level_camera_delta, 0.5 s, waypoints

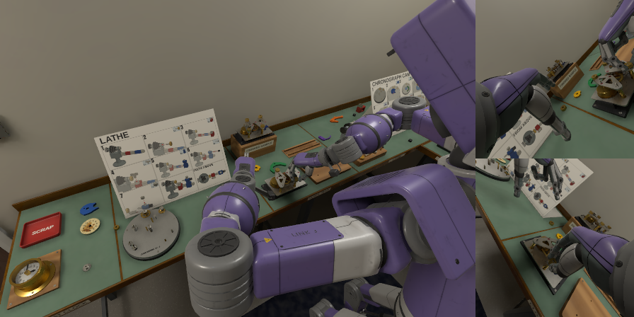R 229 638 601, -7 100 5, -83 -9 55, 6, tips 13 38 123, 26 59 126, 6 59 125, -10 42 57. L 35 593 572, -1 89 45, -9 45 -89, 96, tips 15 12 123, 24 -105 124, 6 -106 125, -10 -40 66. Base. Camera 713, 0 67 74, 100 0 0

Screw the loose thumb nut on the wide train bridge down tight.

R501500498500518499494t507520492i495483493m500486493r500500499 L501500500t500500500i500500500m499500500r500500500
